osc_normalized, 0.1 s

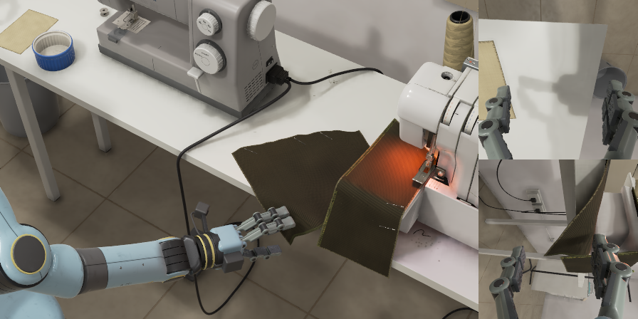R 389 -683 708, 82 -52 -21, 17 -12 98, 80. L 501 241 787, 0 0 -100, 0 100 0, 104. Camera -373 -1149 1935, 53 39 -75, 57 -82 -3

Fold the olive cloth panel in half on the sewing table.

[0.000, 0.000, 0.000, 0.000, 0.000, 0.000, -0.54, 0.000, 0.000, 0.000, 0.000, 0.000, 0.000, -1.00]
